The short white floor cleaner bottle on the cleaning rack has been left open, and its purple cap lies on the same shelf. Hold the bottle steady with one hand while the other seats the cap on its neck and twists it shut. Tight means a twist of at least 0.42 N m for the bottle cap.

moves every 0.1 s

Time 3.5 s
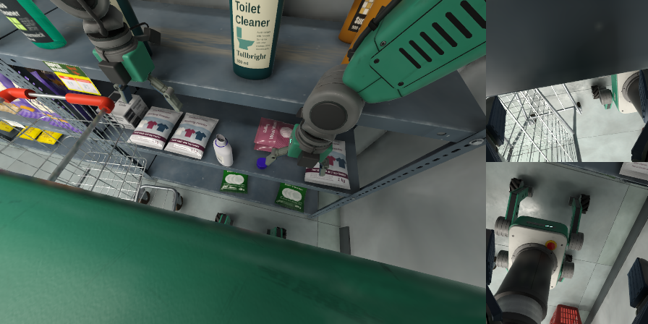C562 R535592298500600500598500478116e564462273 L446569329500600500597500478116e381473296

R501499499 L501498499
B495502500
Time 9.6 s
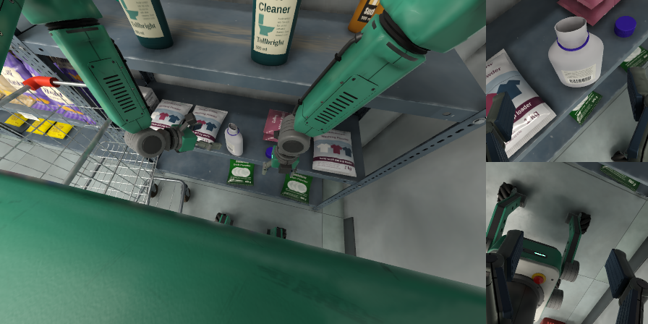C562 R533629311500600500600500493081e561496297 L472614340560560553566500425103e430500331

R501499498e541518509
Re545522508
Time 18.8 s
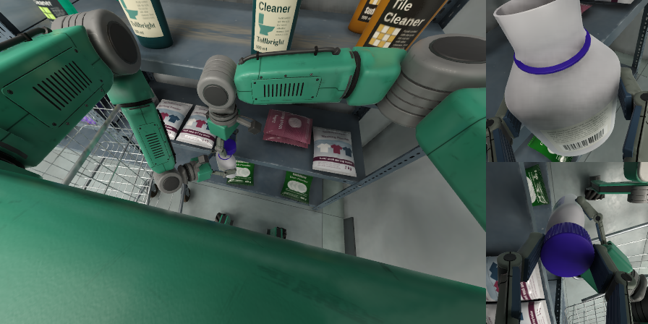C562 R490602322500600500452499412046e572536304 L487633325581534548551500414087e434539335

hold
R501498499500500500500
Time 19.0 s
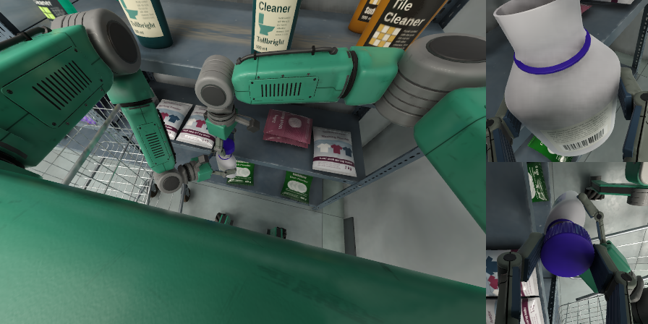C562 R489602322499600500455500411046e571535304 L487633325581534548551500414087e434539335

hold
R500499499
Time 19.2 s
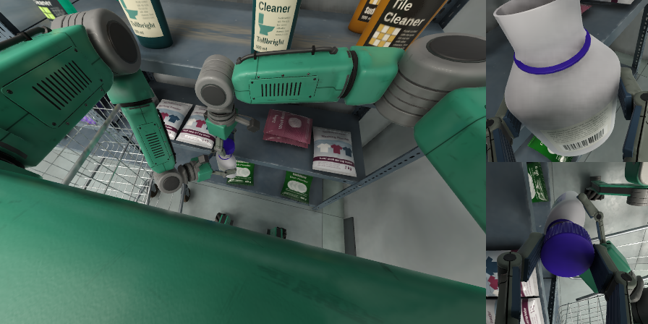C562 R489602322500600500454500411046e571535304 L487633325581534548551500414087e434539335

R498502501
R496505502
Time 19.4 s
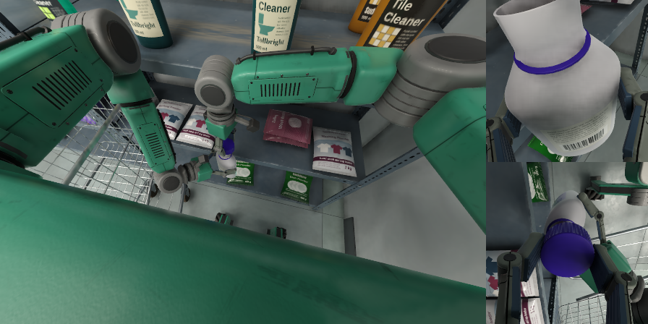C562 R488603322500600500454500411046e570536304 L487633325581534548551500414087e434539335

R494507503
R494510503
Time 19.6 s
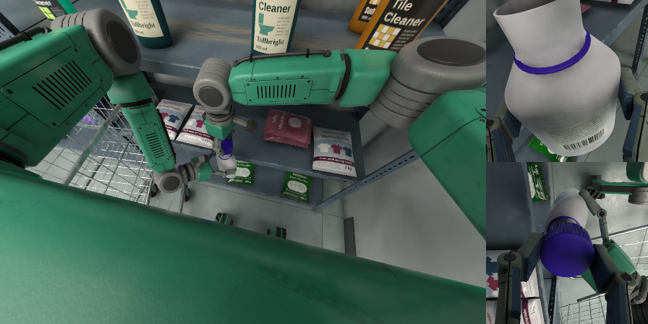C562 R487605323500600499454499411046e569537303 L487633325581534548551500414087e434539335

R496512502
R499512500e495511499
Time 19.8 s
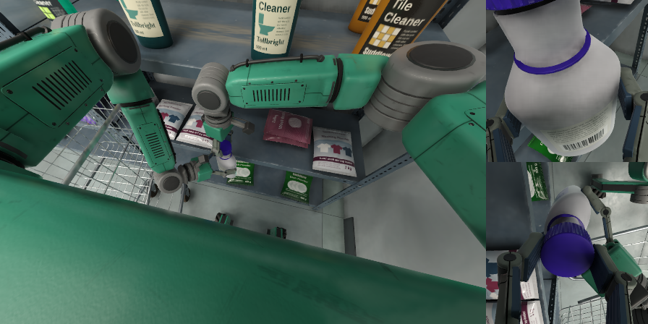C562 R486608324500600499454499411046e567538303 L487633325581534548551500414087e434539335

R500511499e497510499
R501510498e498509499
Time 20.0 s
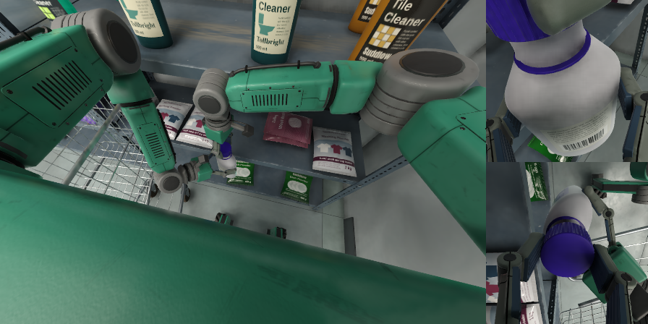C562 R486611324500600499454499411046e567540303 L487633325581534548551500414087e434539335

R501508499
R501506499500502500500
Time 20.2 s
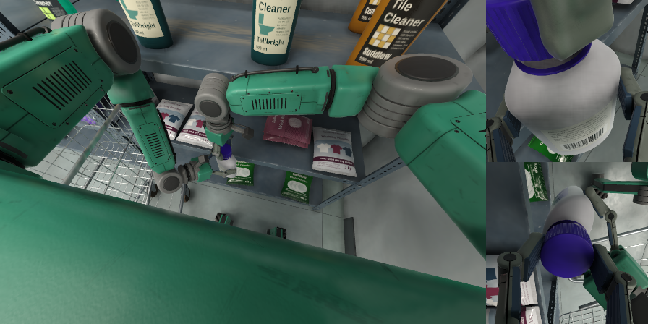C562 R486613324500600500454500411046e567542303 L487633325581534548551500414087e434539335

R500503498500513500500 L501498499500500500500
R501501498500527500500e500506499 L501496499
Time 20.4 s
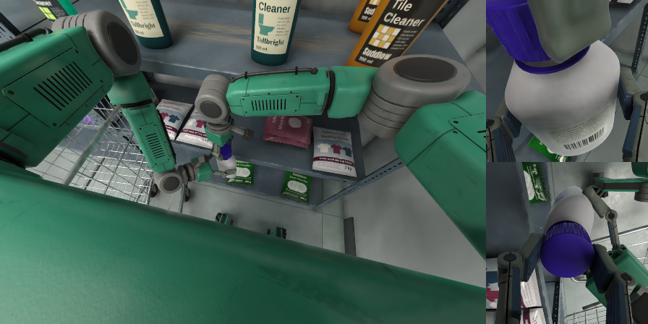C562 R486614324500600500447500415046e566542303 L487634325581534548551500414086e434539335

R501501499500539500500
R501501499500547500500e500506499
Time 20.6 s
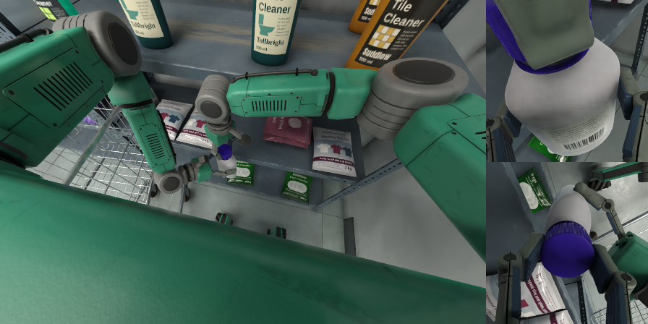C562 R486614324500600499425499433046e567543303 L487634325581534548551500414086e434539335

R501501499500550500500
R501501498501551500500e500508499
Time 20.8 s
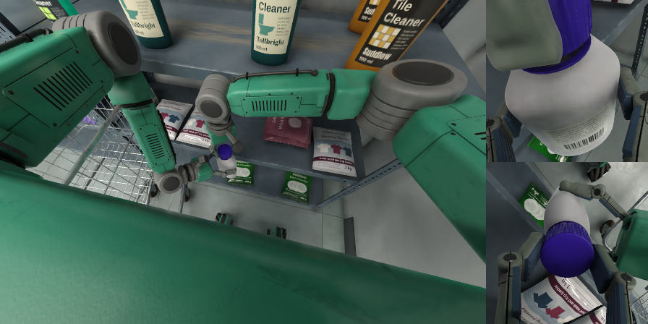C562 R486614324500600499406499465046e567543303 L487633325581534548551500414086e434539335

R501501498501551500500
R501502498500551500500e499507499
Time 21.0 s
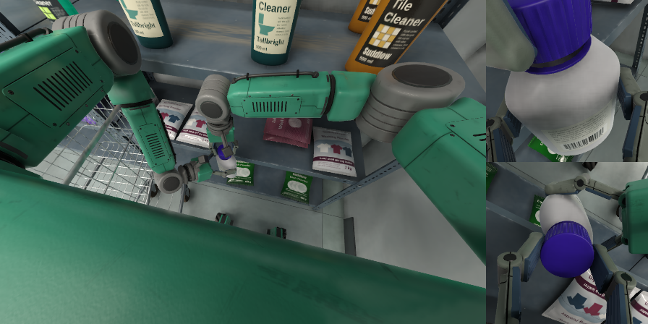C562 R486613324499600500400499503046e567544303 L487633325581534548551500414086e434539335

R501501499500551500500
R501501498500551500500e499507499
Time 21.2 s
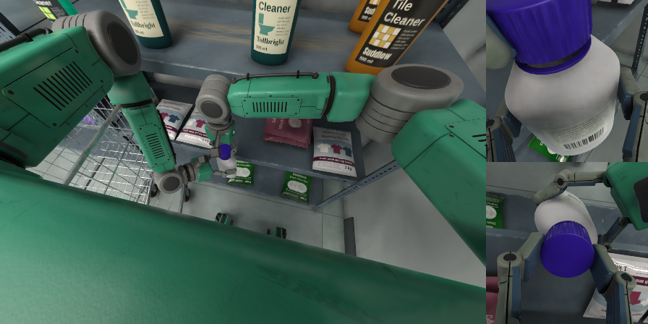C562 R486614324499600500408500540046e567545302 L487633325581534548551500414086e434539335

R501501498500551500500e500511498
R501502498500551500500
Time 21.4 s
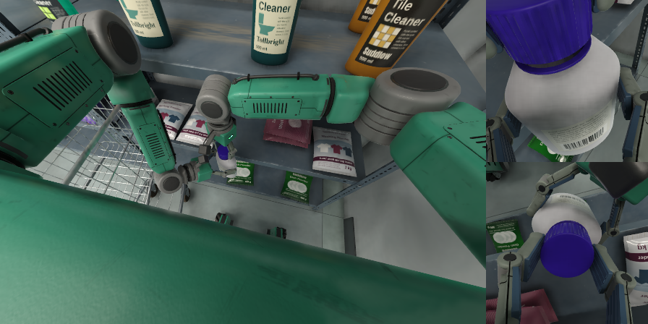C562 R486614324499600500430500571046e568547302 L487633325581534548551500414086e434539335

R501501498500551500500e498507499
R501501498500551499500
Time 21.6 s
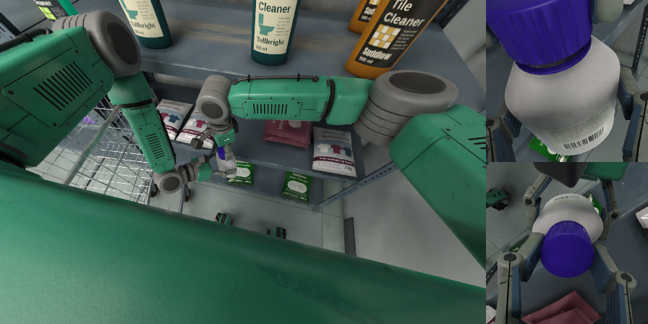C562 R486614324499600500462500592046e568547302 L487633325581534548551500414086e434539335

R501501498500551500500e499510498
R501501498500551500500
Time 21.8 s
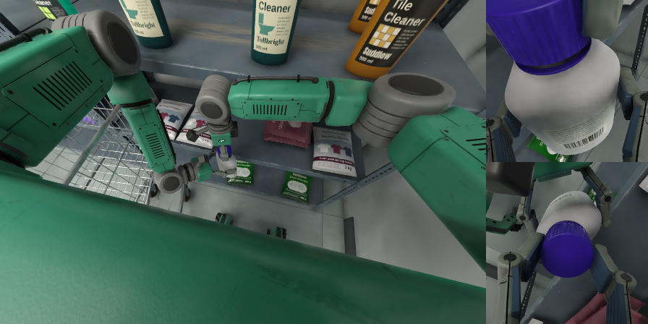C562 R486614324499600500499500600046e568549302 L487633325581534548551500414086e434539335

R501501498499550500500e498509498
R500501498499551500500e497510498
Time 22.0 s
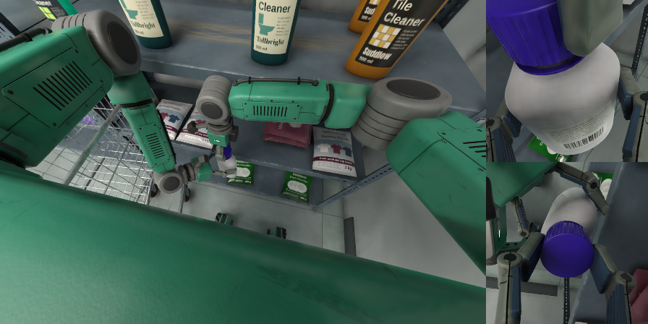C562 R486614324499600500536500593046e568550301 L487633325581534548551500414086e433539335

R500501498500551500500e496510498
R501501498500551500500
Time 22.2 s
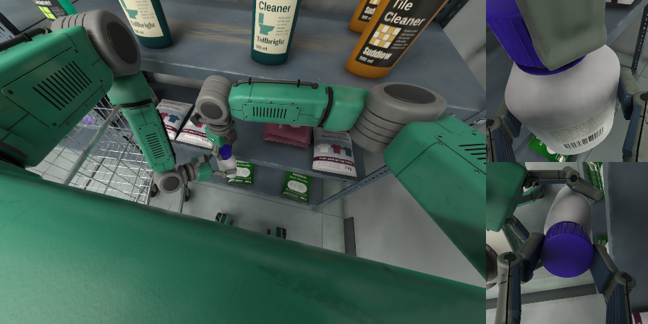C562 R486614324499600500568500573046e568552301 L487633325581534548551500414086e433539335

R501501498499551500500e498511497
R501501498499551500500
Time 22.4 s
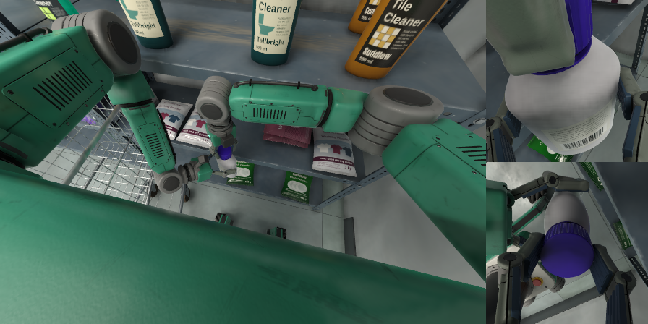C562 R486614324499600500591501542046e568554301 L487633325581534548551500414086e434539335

R500501498499551500500e496511497
R500501498499551500500e496511497
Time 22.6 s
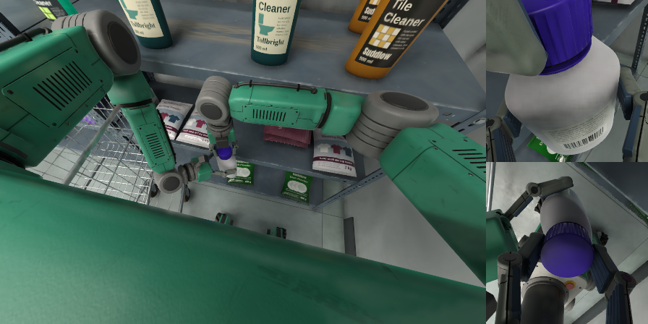C562 R486614324499600500600501506046e568555300 L487633325581534548551499414086e434539335

R500501498499548500500e497513496
R500500499500545500500
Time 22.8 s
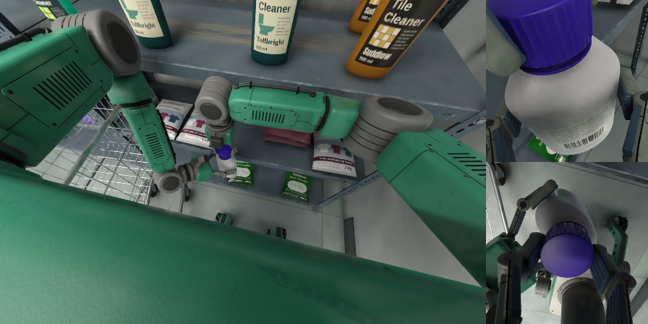C562 R486614323499600500596501471046e568558299 L487633325581534547550499414086e434539335

R500501499500540500500e497509497
R500500499500534500500
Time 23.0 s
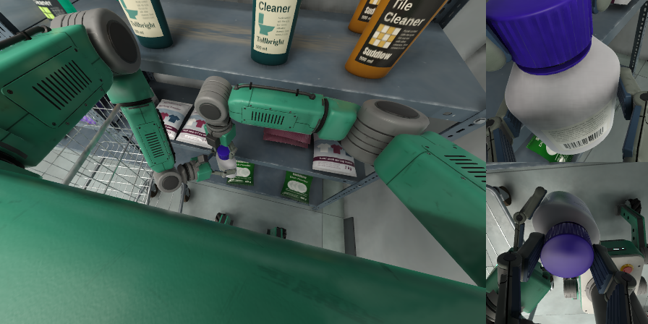C562 R486614323500600500584500445047e567559299 L487633325582534546549500413086e434538335

R501500499499521500500
R501500499500509500500
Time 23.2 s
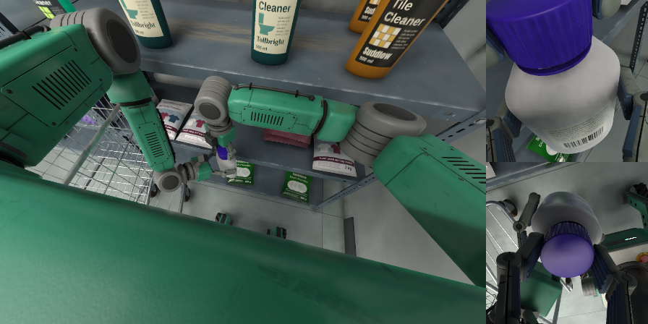C562 R486614323500600500574500433048e567559299 L487633325582534546549500413086e434538335

R501500499500504500500
hold
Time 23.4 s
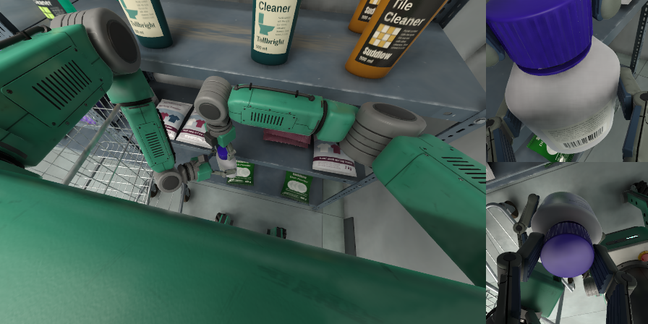C562 R486614323500600500573500432047e567559299 L487633325582534547550500413086e434538335

hold
hold
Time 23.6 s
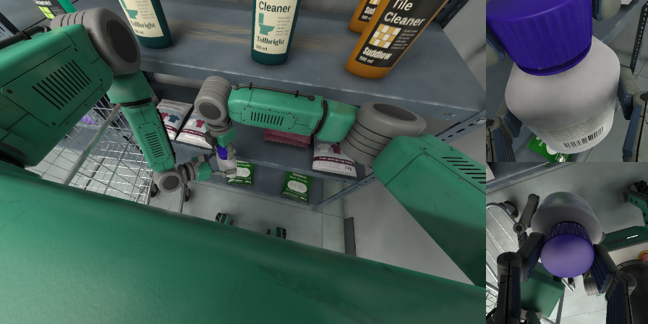C562 R486614323500600500573500432047e567559299 L487633325582534547550500413086e434538335

hold
hold
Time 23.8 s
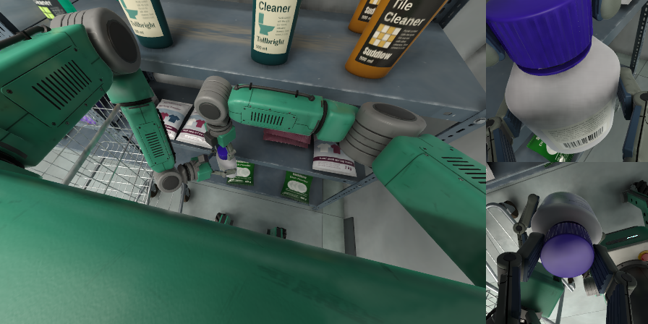C562 R486614323500600500573500432047e567560299 L487633325582534547550500413086e434538335

hold
hold
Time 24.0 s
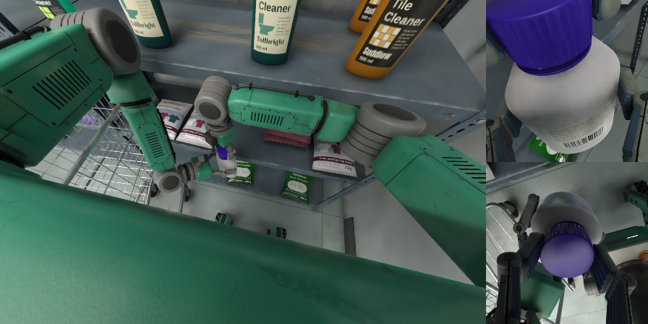C562 R486614323500600500573500432047e567560299 L487633325582534547550500413086e434538335

R501500499500502500527
hold
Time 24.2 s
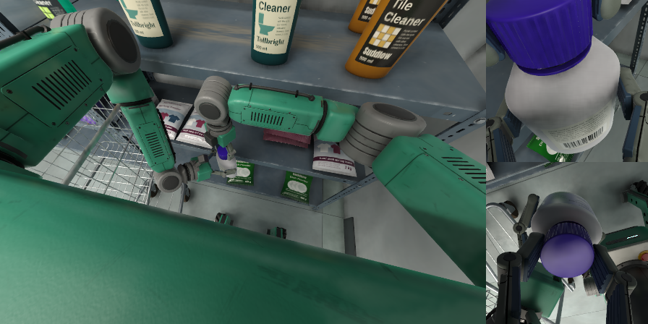C562 R486614323500600500573500432047e567559299 L487633325581534547550500413086e434538335

hold
hold
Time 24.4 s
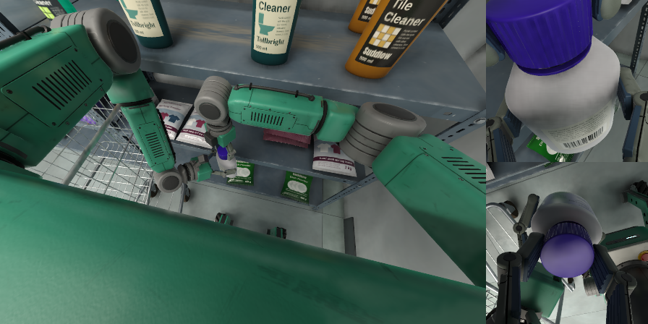C562 R486614323500600500573500432051e567560299 L487633325581534547550500414086e434539335

hold
hold
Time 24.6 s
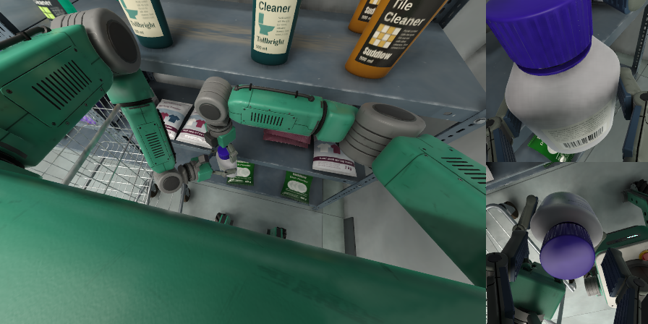C562 R486614323500600500572500431074e567560299 L487633325581534548551500414086e434539335

R500496499
R501485499e499497501
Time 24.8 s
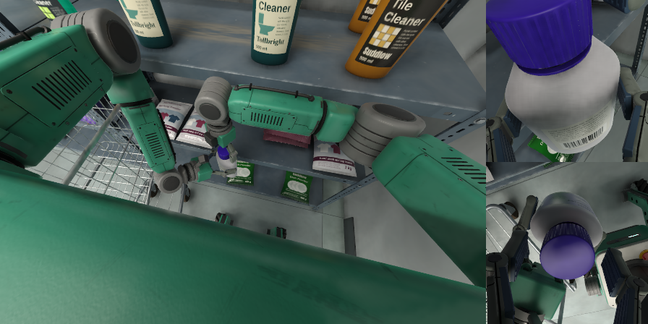C562 R486614323500600500572500431074e567560299 L487633325581534548551500414086e434539335

R503475498500499500500e501491503
R515475494500494500500e515491503
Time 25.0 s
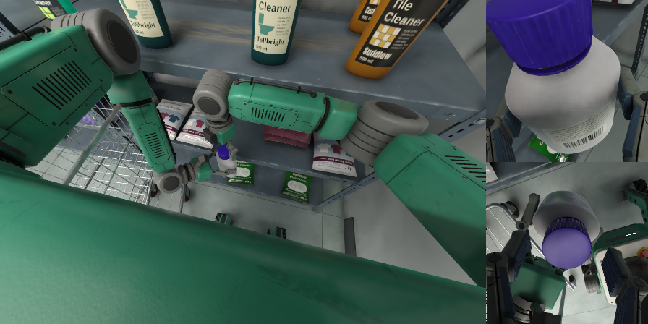C562 R486609323500600500573500431074e568558299 L487633325581534548551500414086e434539335

R527480490500488500500e528493502 L501498500
R535488488500484500500e535496500 L502498505
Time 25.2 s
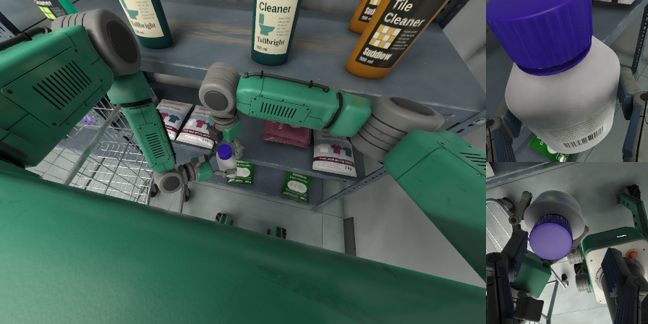C562 R492605321500600500578500438074e574556300 L488633325581534548551500414086e434539335

R537494487500483500500e536497498 L503498511
R537497487500483500500e537500495 L505498518
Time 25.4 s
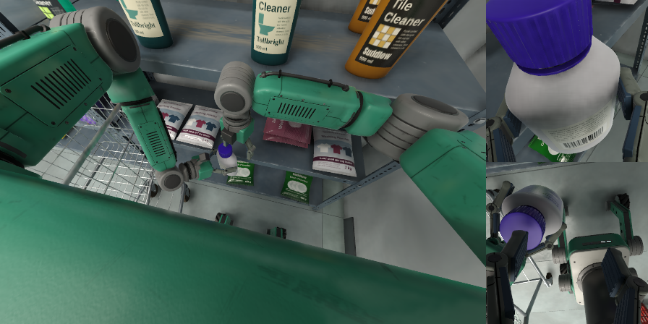C562 R500604319500600500586500448074e582556299 L488633327581534548551500414086e434538335

R537496487500483500500e536498494 L506498524
R533497488499485500500e531497494 L507498527
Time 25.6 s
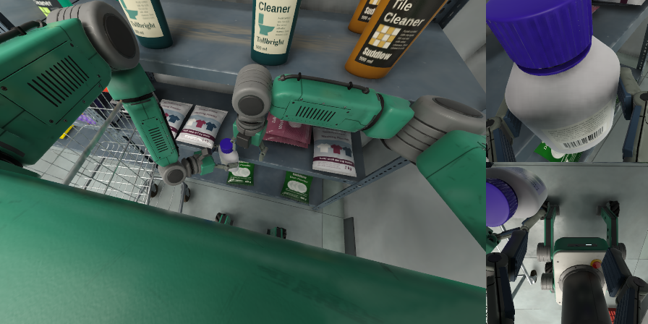C562 R508603316499600501592501460074e591555298 L489633333581534548551500414086e434536335

R527497490499487500500e525497494 L507498529
R520498492500490499500e518498495 L507497530
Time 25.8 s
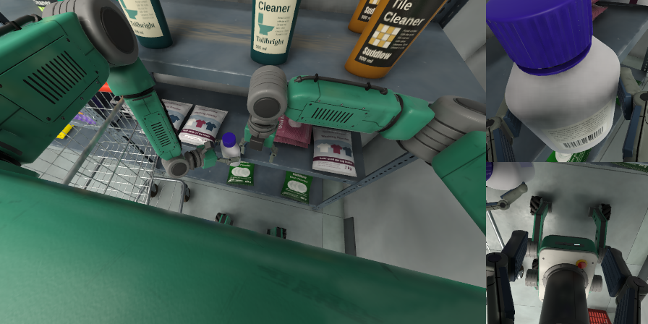C562 R514603314499600500595501470074e597555296 L491633339581534548551500414086e434534336

R514498494500493499500 L507497529
R508498496 L507498529
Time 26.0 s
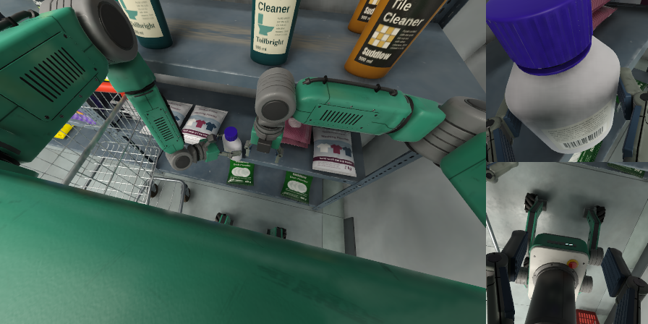C562 R517603313500600500597500475074e600554296 L492634346581534548551500414086e435533336

L506499529
L505502523
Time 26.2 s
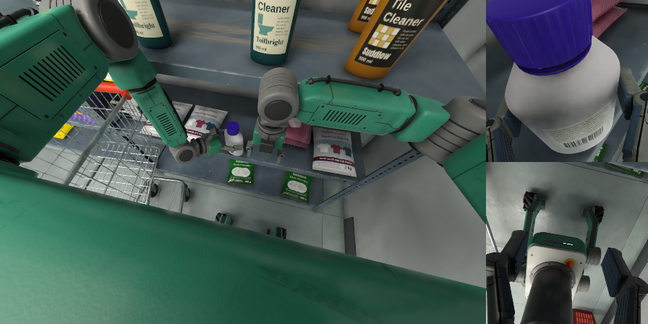C562 R518603313500600500597500476074e600554295 L494634353581534548551500414086e435532336

L504505515
L502506507
